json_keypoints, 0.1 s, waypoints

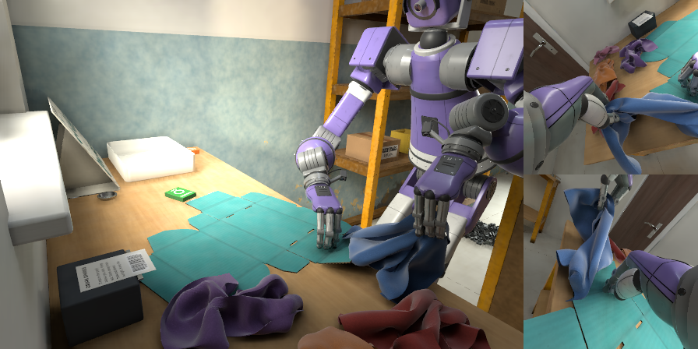R 524 89 756, 17 30 -94, 45 82 35, 0, tips 14 52 120, 22 46 124, 3 52 125, -13 51 122. L 487 276 871, 0 0 -100, -99 -15 0, 0, tips 19 -41 124, 19 -55 127, 3 -46 125, -13 -47 122. Base. Camera 1036 560 1155, -53 -78 -33, -83 55 2
{"right": {"points": [503.5, 53.0, 868.0, 519.2, 81.2, 752.0, 528.3, 97.6, 759.0], "thumb": [13.5, 52.4, 120.4], "index": [22.4, 45.9, 123.8], "middle": [3.2, 51.6, 124.6], "ring": [-12.5, 50.8, 121.8]}, "left": {"points": [487.4, 276.5, 990.6, 477.0, 274.7, 870.7, 496.8, 277.8, 870.6], "thumb": [19.4, -40.5, 124.2], "index": [19.4, -55.3, 126.7], "middle": [2.5, -46.0, 125.0], "ring": [-12.8, -46.6, 121.8]}, "base": [0.0, 0.0, 0.000]}

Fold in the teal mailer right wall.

{"right": {"points": [502.0, 51.8, 845.1, 515.8, 75.1, 727.8, 525.1, 91.7, 733.9], "thumb": [18.9, 71.5, 110.0], "index": [18.7, 33.1, 117.1], "middle": [4.6, 41.5, 120.5], "ring": [-12.5, 50.9, 121.8]}, "left": {"points": [488.9, 282.4, 994.7, 478.2, 281.2, 874.7, 497.9, 284.2, 874.6], "thumb": [19.4, -70.1, 108.9], "index": [19.6, -32.6, 116.7], "middle": [5.0, -38.2, 120.2], "ring": [-12.7, -47.3, 121.7]}, "base": [-0.1, 0.0, 0.000]}
